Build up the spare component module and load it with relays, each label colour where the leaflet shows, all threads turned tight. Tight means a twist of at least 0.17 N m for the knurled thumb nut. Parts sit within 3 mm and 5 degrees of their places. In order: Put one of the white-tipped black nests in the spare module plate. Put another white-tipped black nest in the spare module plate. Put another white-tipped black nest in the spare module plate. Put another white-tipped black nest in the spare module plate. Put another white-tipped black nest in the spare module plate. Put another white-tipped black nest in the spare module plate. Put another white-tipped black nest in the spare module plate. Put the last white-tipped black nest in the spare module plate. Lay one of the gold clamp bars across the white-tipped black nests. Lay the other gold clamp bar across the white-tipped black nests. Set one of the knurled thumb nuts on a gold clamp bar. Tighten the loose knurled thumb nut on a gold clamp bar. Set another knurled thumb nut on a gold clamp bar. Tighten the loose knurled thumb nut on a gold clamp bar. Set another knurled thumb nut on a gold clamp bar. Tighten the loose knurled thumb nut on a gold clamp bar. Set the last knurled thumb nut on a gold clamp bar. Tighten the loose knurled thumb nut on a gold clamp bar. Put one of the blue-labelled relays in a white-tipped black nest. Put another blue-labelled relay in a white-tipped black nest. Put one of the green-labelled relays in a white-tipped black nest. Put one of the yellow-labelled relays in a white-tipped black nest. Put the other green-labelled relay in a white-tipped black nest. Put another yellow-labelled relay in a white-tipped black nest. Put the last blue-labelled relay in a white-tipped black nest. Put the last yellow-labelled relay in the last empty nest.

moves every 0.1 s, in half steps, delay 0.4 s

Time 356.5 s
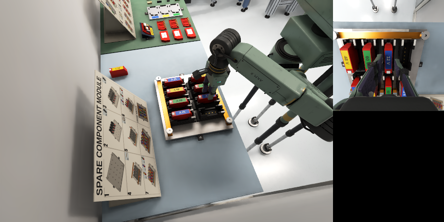C561 R540650354500600500518500402029e609611302

B501500500
B510500500
R500500500 B525499500
B538498500
B543498500
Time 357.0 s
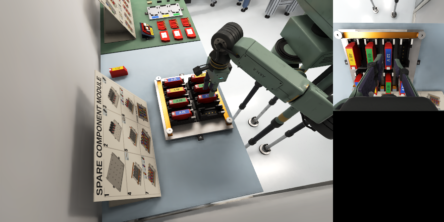C561 R539647354500600500518500402029e609609303

B537499500
B522500500
hold
hold
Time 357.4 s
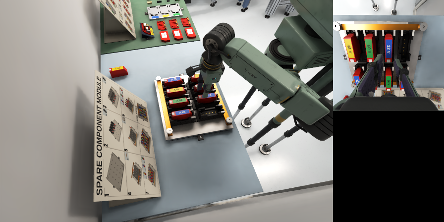C561 R530647353500600500518500402029e600609301

hold
hold
hold
hold
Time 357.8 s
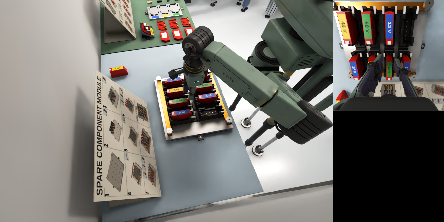C561 R519647351501600500518500402029e589609299

hold
hold
hold
R472502519500500500506
R439504538
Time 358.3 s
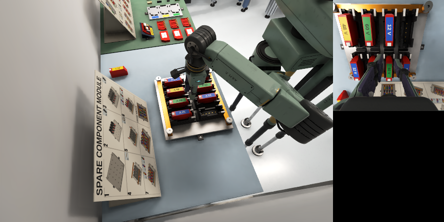C561 R520647351500600500518500402029e590609300

R416508552500498500500
R403508559e393492537
R400506564499498502497e387502544
R395508567
R397508566e389518557
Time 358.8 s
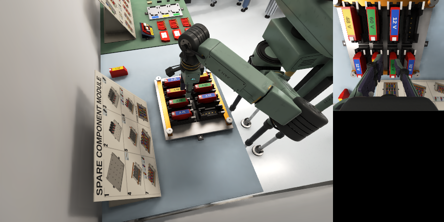C561 R514647355501600500518500402033e582607302

R395508565501498502500e390530561
R398510564e404520570
R395508565e414510581
R397508566499498504500
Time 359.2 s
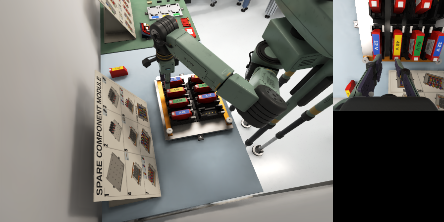C561 R492649369501600500520499402032e559606312

R397510566
R395508565
R396508563501498502500
R403512561
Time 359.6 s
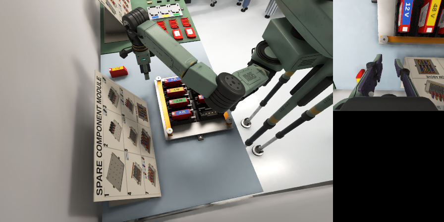C561 R469650383501600500520500402032e536610327

R413518556499498504500
R436530540
R465542521
R483536508
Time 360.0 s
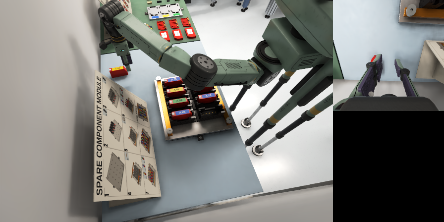C561 R447652397502600500522500402032e521614351

hold
hold
hold
hold
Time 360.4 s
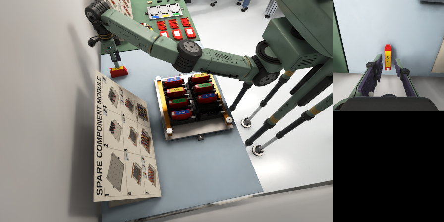C561 R433658406501600500523500403032e514619372

R499524498
R497544497500498500500
R497550497
R500542500
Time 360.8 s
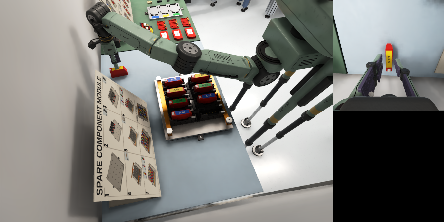C561 R432660406500600500523500403032e513620372

R501524498
hold
hold
R501498502500500500481
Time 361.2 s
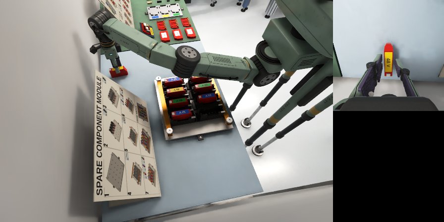C561 R432667405500600500524500403032e513623369

hold
R500500500
hold
hold
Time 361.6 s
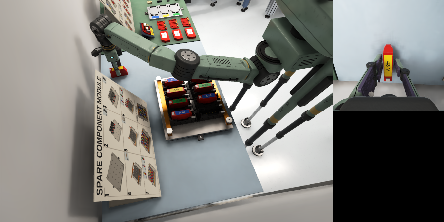C561 R432671405500600500524500403032e513625367

hold
hold
hold
hold
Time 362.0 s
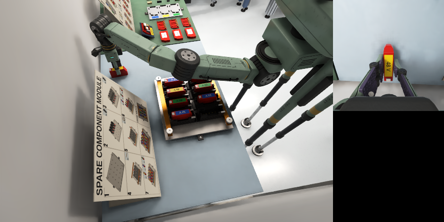C561 R432670405500600500524500403021e513625367

hold
R500466500
R500430500
R502408499
R510408495
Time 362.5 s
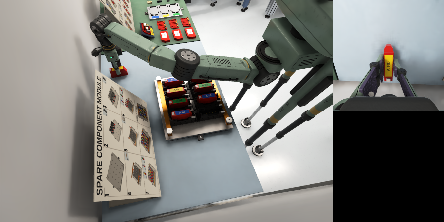C561 R432670405500600500524500403021e513625367

R533430481500500500500
R558458465
R577474450e543464377
R594484442501502498500
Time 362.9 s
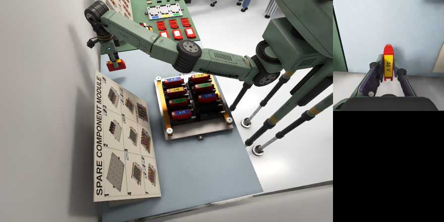C561 R432655405500600500524500403021e514619372

R607490436
R609492434503502497500
R609492434
R612492433501502496500
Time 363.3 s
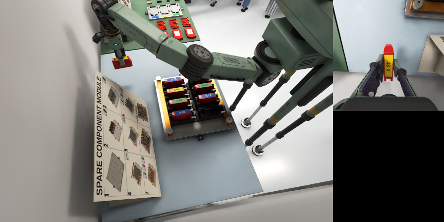C561 R446646397499600500523500403021e520611357

R609492434
R609492436
R609492434499502498500
R609494434
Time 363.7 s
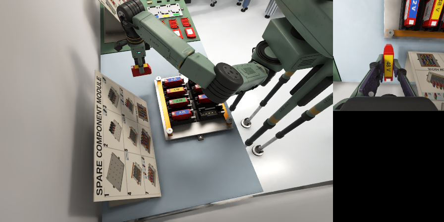C561 R470644383498600500522501402021e537606330

R609494434
R609492434501502496500e601524447
R609492434e604532452
R609494434
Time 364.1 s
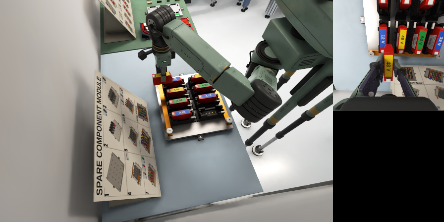C561 R494642368498600500520500402021e558604313

R611494435
R607494436501502498500e631512489
R592506444e638494507
R568528460e605502510
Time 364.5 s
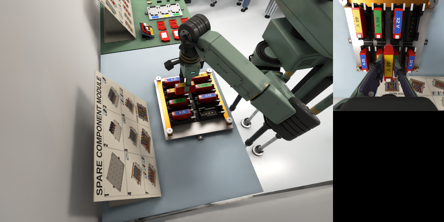C561 R517641354499600500519500402021e581609301

R540546476e558524501
R515548492e523526494
R503536497
R500516500
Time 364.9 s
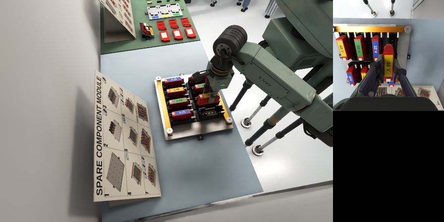C561 R539641342499600500519500402021e609612298

hold
hold
hold
hold
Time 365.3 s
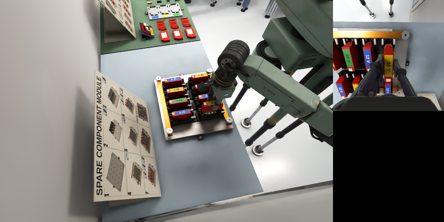C561 R542650340500600500518501402021e617617298

R499510502498502499500
R499520502
R499526502499500498500
R502528501
R500530500
R502526501
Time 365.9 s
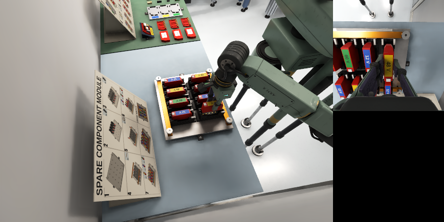C561 R542651340500600500518500402021e617617298

R502514501
hold
hold
R500500500500500500510
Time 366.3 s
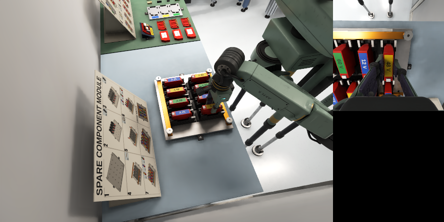C561 R542657340501600499518499402021e617620297

R500500500500500500508
hold
hold
hold
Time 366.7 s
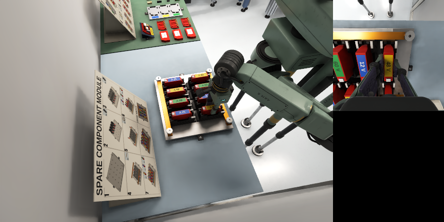C561 R542659340501600499518499402021e618621297

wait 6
R502466501
R503430497500500500540
R509418478
R514424454e536460525
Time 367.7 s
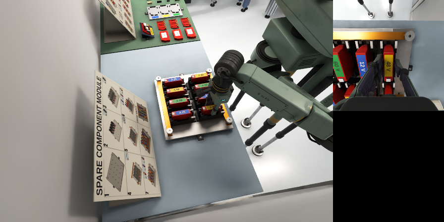C561 R542659340501600499518499402029e618621297

R523444421e561466533
R533470397e571488529
R539482382e565498526
R538484386e551496524
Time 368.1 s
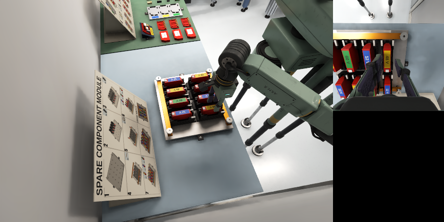C561 R543647338500600499518499402037e618616298

R531488409e533498516
R522492433
R511496464
hold
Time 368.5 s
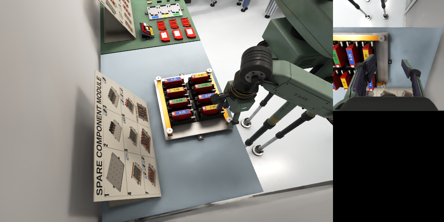C561 R550638317500600500518500402069e632612305

hold
hold
hold
hold
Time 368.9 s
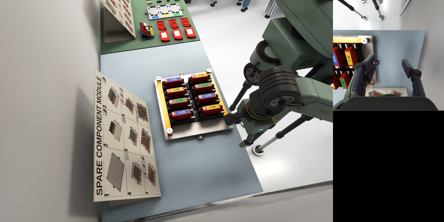C561 R555636303501600500518500402069e637613307

hold
hold
hold
hold
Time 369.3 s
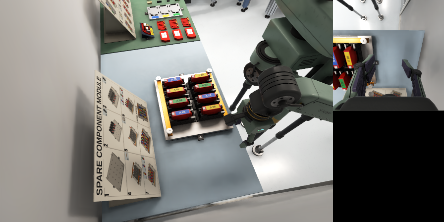C561 R555636302501600499518499402069e637613307

hold
hold
hold
hold
